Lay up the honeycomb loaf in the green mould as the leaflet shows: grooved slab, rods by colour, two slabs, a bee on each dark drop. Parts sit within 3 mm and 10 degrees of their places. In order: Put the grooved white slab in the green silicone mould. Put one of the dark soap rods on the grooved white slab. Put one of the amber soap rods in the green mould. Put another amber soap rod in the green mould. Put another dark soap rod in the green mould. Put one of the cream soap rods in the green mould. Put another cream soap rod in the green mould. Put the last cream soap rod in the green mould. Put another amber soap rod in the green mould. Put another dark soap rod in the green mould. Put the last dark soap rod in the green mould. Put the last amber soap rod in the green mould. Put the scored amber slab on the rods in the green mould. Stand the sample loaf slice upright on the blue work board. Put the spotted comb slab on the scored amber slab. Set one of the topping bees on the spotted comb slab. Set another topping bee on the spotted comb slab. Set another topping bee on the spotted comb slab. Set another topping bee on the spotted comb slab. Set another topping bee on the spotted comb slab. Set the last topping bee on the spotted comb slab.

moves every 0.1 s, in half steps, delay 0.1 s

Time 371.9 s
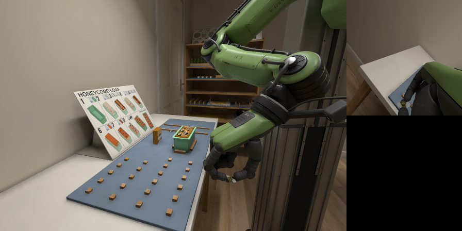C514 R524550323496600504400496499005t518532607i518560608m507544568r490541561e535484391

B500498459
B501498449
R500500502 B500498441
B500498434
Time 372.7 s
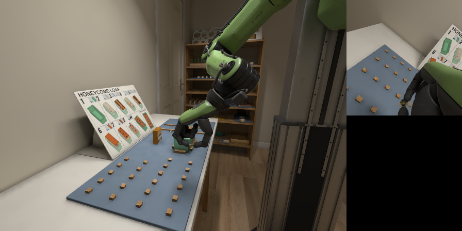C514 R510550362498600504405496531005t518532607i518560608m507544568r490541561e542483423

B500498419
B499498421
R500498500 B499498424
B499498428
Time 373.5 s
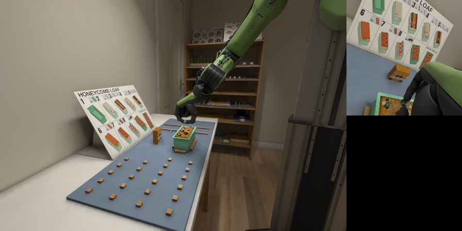C514 R511550417500600505427496568005t518532607i518560608m507544568r490541561e566483459

B500498468
B500498478
R498500498 B500498491
hold
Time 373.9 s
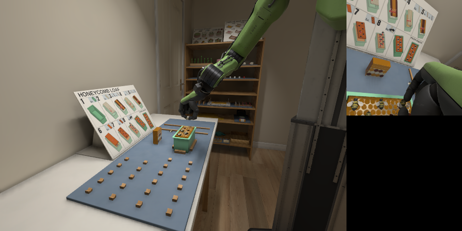C514 R515550429500600505435496576005t518532607i518560608m507544568r490541561e574483466

hold
hold
hold
R500502500 B500500500
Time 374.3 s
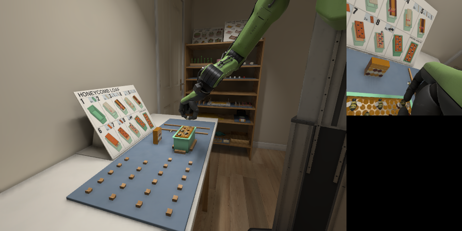C514 R515550429500600505435496576005t518532607i518560608m507544568r490541561e574483466

R500512500e500512500
R500528500e500528500
R500536500e500538500
R500534498e500536500
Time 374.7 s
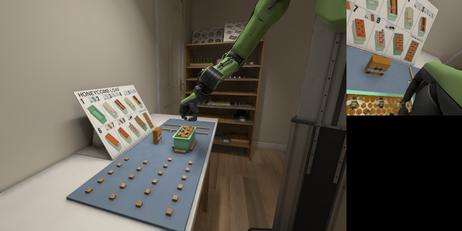C514 R515553430500600505435497576005t518532607i518560608m507544568r490541561e575486466

R500518498e500522500
hold
hold
hold
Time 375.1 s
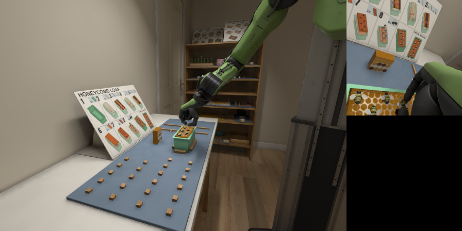C514 R515558429500600505435496576005t518532607i518560608m507544568r490541561e574491466

hold
R501510504500498498500
R505520509500496496500
R505522509500496496500
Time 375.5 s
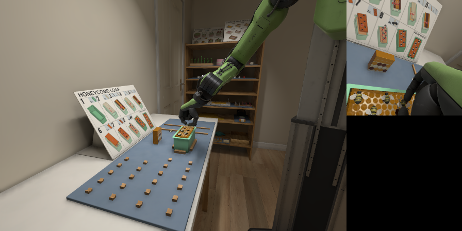C514 R515558430501600505434497575005t518532607i518560608m507544568r490541561e575491465

R502520502498498498500
R500516500
R500512500498500500500
hold
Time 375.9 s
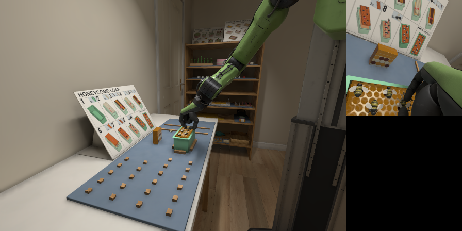C514 R515563431503600504433499574005t518532607i518560608m507544568r490541561e576492465

R502502500
hold
hold
Rt501501499
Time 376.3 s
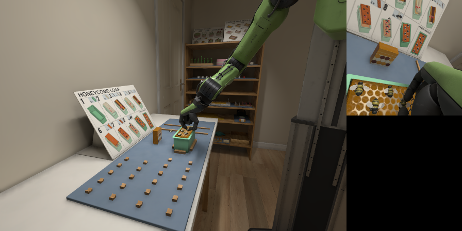C514 R516563431503600504433499574005t518532607i518560608m507544568r490541561e576492465

Rt500501500i500499500
Rt500499500i500501500
Rt500497501i500502500
Rt500496501i500504500
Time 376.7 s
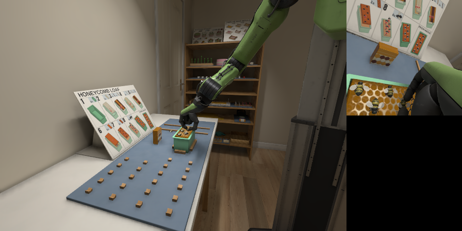C514 R516563431503600504433499574006t518531607i518561608m507544568r490541561e576492465

Rt500498500m500500502r500500501
Rt500500499m500500504r500499503
Rm500500504r500499504
Rm500500503
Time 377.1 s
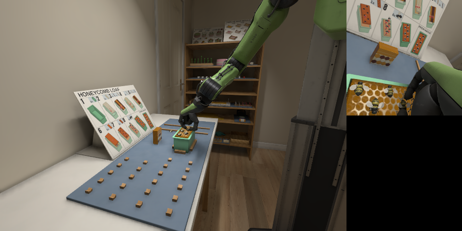C514 R516563431503600504433499574010t518529607i518564608m507543571r490541563e576492465

Rm500500502r500500502
hold
hold
R500480498502500502500t499493500i499508499
R498460502505498505500
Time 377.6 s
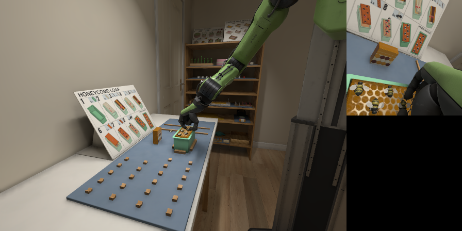C514 R516563431503600504433499574010t518529606i518565608m507543574r490540566e576492465

R485450522513490506500t499494500
R468454546521480507500
R453468569526470503500
R443482582526464501500
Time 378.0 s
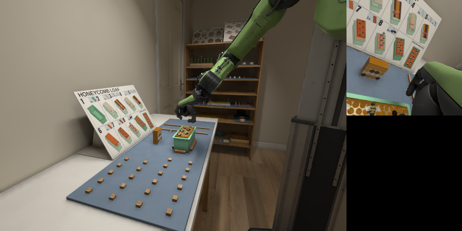C514 R511553438497599515426488566021t517522606i517572607m507543574r490540566e571484470

R441500585523462497500
R443516586517462494500
R453536585509464489500
R464550580500466486500
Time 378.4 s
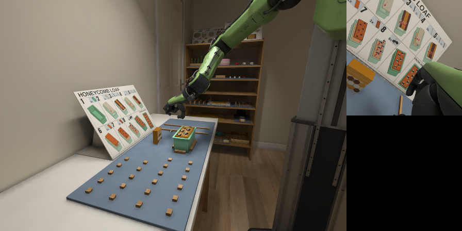C514 R498555456494596528411483541021t517522606i517572607m507543574r490540566e561467477

R479554570494470487500
R489550559489474489500
R497538544489480491500
R498526530491486495500
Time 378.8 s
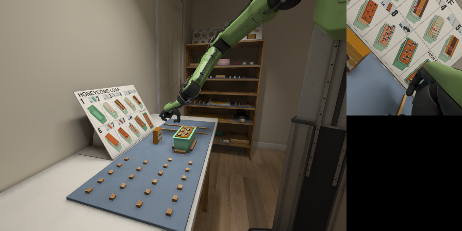C514 R494566470498597523403493522021t517522606i517572607m507543574r490540566e561464478

R498514514494492497500
hold
hold
hold
R502514500
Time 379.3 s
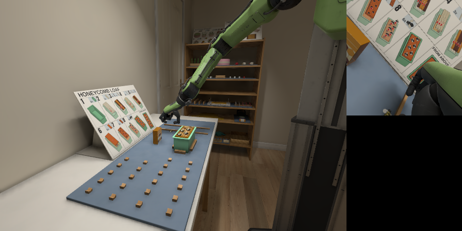C514 R494569473499598520402496517021t517522606i517572607m507543574r490540566e562465478

R502530502
R502538502
R500538500
R500534498
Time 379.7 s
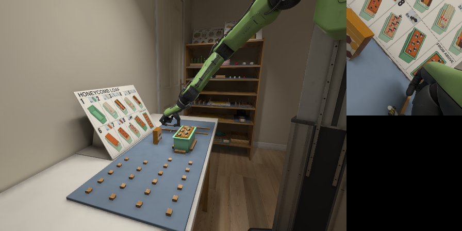C514 R494574473499598520402496517021t517522606i517572607m507543574r490540566e565472476

R500526498500500498500
R500520498
R498514498
R498508500
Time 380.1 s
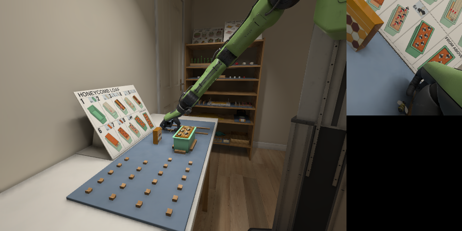C514 R494580473500598520402497517021t517522606i517572607m507543574r490540566e568480472

hold
hold
Rt500504500i500496500
Rt501511500i501489501
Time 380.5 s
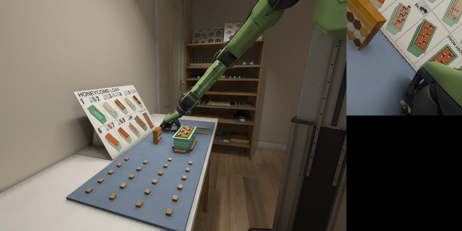C514 R494581473500598520402497517021t517522606i517572607m507543574r490540566e568481471

Rt500502500i500498500
Rt500504499i500497499m500500497r500500498
Rt501505498i501497498r500500497
Rt501506498i501495498m500500497r500500497
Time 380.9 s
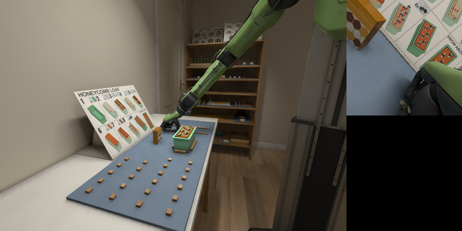C514 R494581473500598520402497517012t517528606i517566607m507544572r490541565e568481471

Rt500499501i500498501m500500503r500500502
Rt500499501i500501501
Ri500499500m500500502r500500502
Rt500502500i500498500m500500501r500500501
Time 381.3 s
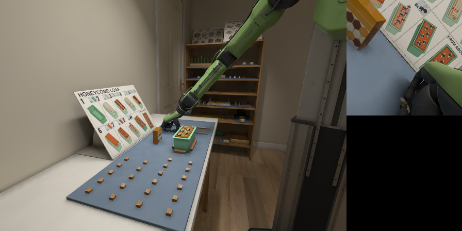C514 R494581473500598520402497517007t518531606i518563607m507543574r490540566e568481471

Rt500499500i500500501
Rt500498500i500502501
Rt499495500i499505500
Rt499494501i499506500
hold
Rt500498500
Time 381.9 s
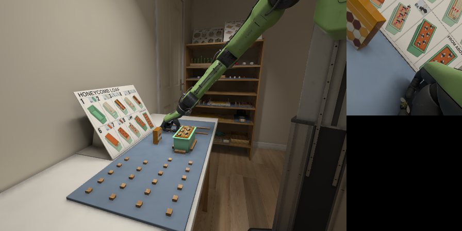C514 R494581473500598520402497517013t517527606i517567608m507543574r490540566e568481471

hold
hold
hold
R496500498500500500500
hold
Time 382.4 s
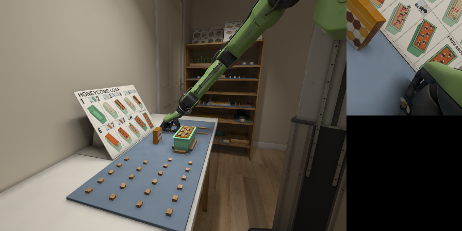C514 R494581473500598520402497517016t517525606i517569608m507543574r490540566e568481471

hold
hold
Rt501505500i501495500
hold
R500502500i500495500
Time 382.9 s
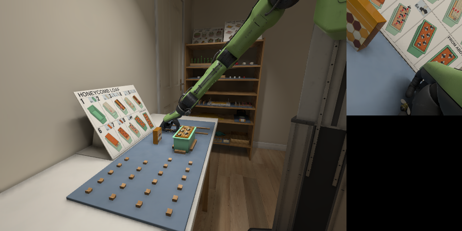C514 R494581473500598520402496517015t517526606i517568608m507543574r490540566e568481471

Rt500502500i500495500
Ri501495500
Rt500502500i501495500
Rt500503500i501495500
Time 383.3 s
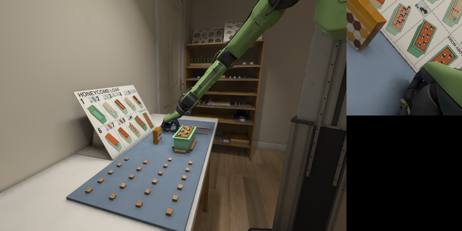C514 R494581473500598520402496517008t518530606i518562608m507543574r490540566e568481471

Rt500504500i500495500
Rt500501499i500498499m500500499
R502502500m500500497r500500497
hold
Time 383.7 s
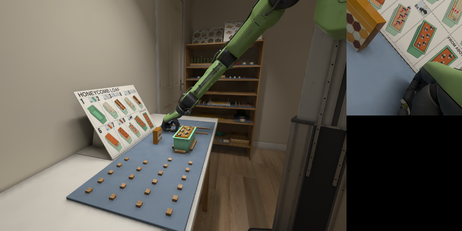C514 R494581473500598520402496517005t517531607i518560608m507543574r490540566e568481471

Rt500502499i500497499m500500497r500500497
Rm500500497r500500497
hold
hold
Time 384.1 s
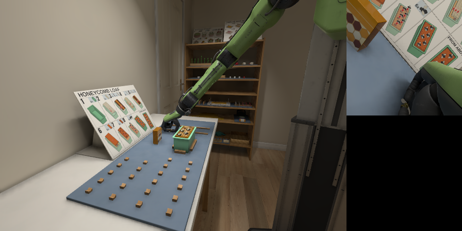C514 R494581473500598520402496517005t518532606i518560608m507543570r490540562e568481471

hold
R500492502e500492500
R500476502e500476500
R498460500e500462500
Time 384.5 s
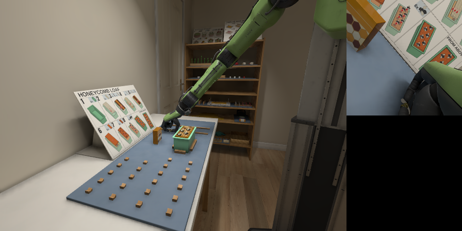C514 R494580473500598520402497517005t518532606i518560608m507543569r490540561e568481471

R500456498e500458498
R500464498e500466498
R500482498
hold
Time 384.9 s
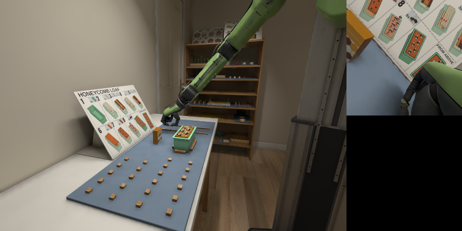C514 R494572473500598520402496517005t518532606i518560608m507543569r490540561e568472471

hold
hold
hold
R500486484500494500500
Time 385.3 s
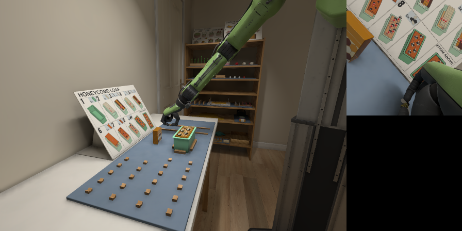C514 R494572473500598520402497517005t518532606i518560608m507543569r490540561e568472471

R502474466500490500500
R504462448498484498500
R508456436498480498500
R513450425498478498500t500501500i501496498m500500499r500501500
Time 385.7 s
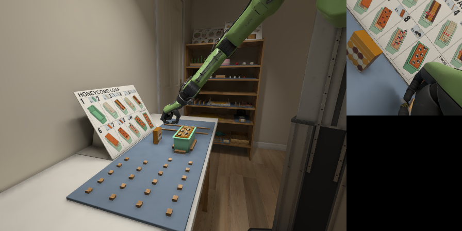C514 R494566465499598519400497508005t518532606i518560608m507543569r490540561e567467474

R518448420499476496500
R527452417497474494500
R536462418495474493500
R549482434493478491500
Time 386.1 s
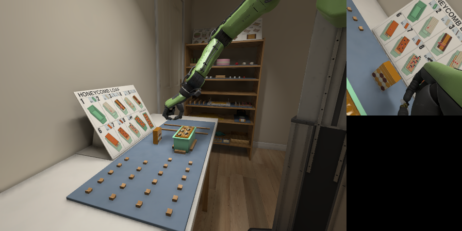C514 R499556448499598518400500490005t518532607i518560608m507543568r490541561e561456478

R555500450493484491500
R550512470491492491500
R540516485493498493500
R523512497495500495500
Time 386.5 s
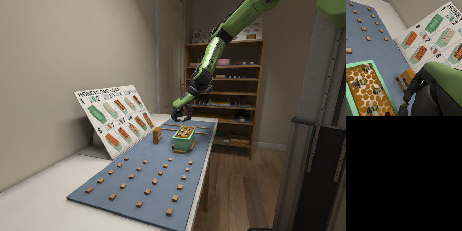C514 R509556438503599513402506481005t518532607i518560608m507543568r490541561e562454479

R508506499
R500500500500500500500
R500500500
hold
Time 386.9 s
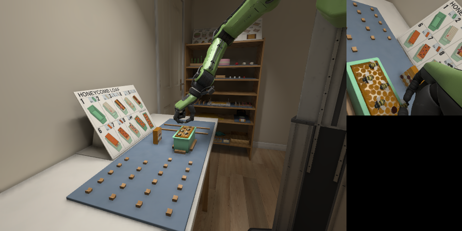C514 R511557438505599511402507481005t518532607i518560608m507543568r490541561e564455480

hold
R500506500500496500500
R498514498500494502500
R498518498498494502500
R500518498498494502500
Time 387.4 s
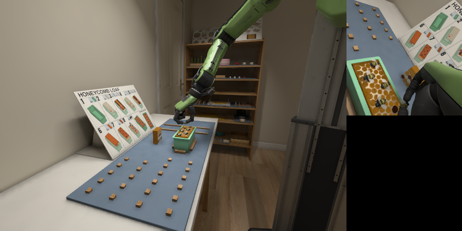C514 R511559438504599511403506478005t518532607i518560608m507543568r490541561e566457479

R500516500496496501500
R500514500494498501500
R500510500
R500508498496500500500
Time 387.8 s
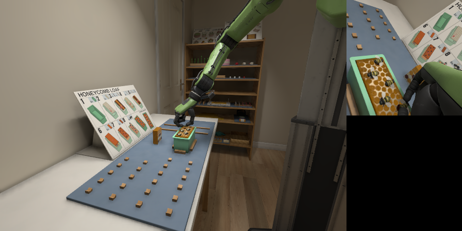C514 R511562438503600508403505475005t518532607i518560608m507543568r490541561e569461479

R500504500
hold
R500500500500500500500
hold
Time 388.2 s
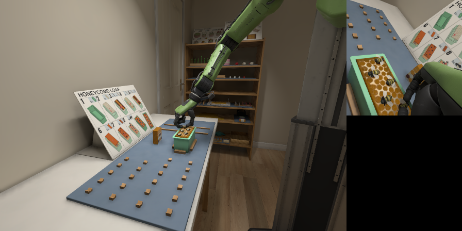C514 R511563438503600507403505475005t518532607i518560608m507543568r490541561e570462478

Rt499501499i500497498
Ri500499500
Rt500499500i500501500
Rt500497500i500502500
Rt501496501i500504500
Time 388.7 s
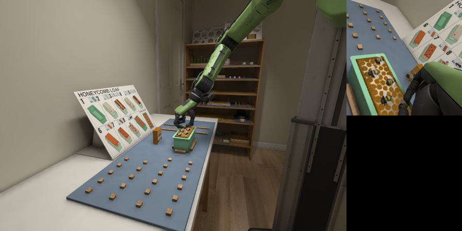C514 R511563438503600507403504475005t517532607i518560608m507543568r490541561e570462478

Rt500498500i499504500m500500502r500500502
Rm500500504r500499503
Rt500501499m500500505r500499504
hold
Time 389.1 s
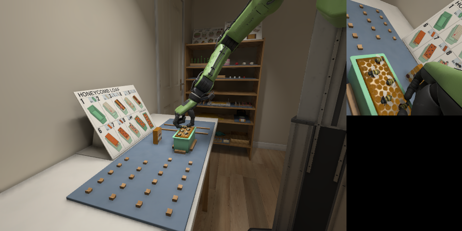C514 R511563438503600507403504475010t518528607i517564608m507543570r490541563e570462478

Rr500500502
Rm499500501
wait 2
R500480500500500498500t499495500i499504499
R498464502502502496500
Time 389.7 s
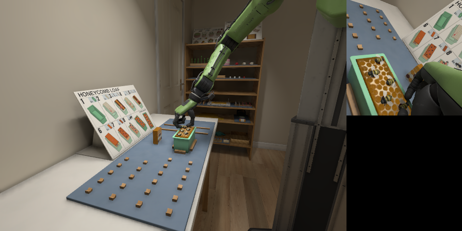C514 R511563438503600507403504475010t518529606i517565608m506543574r490540566e570462478

R493462511502516496500
R491470521500532498500t500499500i500501500
R490474531500544500500
R494476535500552504500
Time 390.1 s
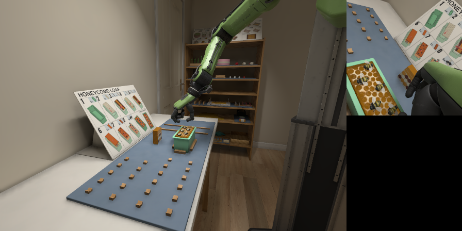C514 R510556440506600507401507487016t517524606i517569607m506543574r490540566e561452480

R497478538499554508500
R499480538497554510500
R503482541497552512500
R505482541496550514500
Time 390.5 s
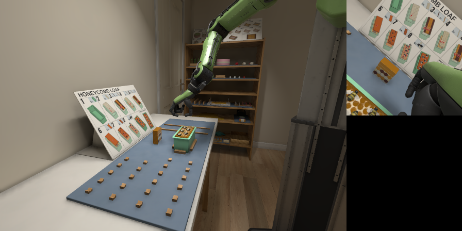C514 R508552448503600503403502525016t517525606i517569608m506543574r490540566e556445479

R507482539498548516500
R509482537498544516500
R510486530498534514500
R507490521499524510500
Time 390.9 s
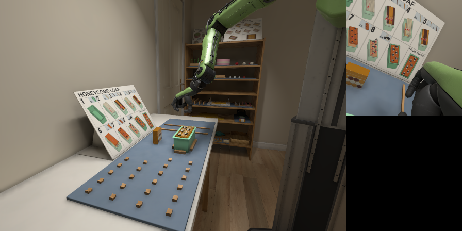C514 R509548456493600501418493557016t517525606i517569608m506543574r490540566e554442479

R504494513499514506500
hold
R500500500
hold
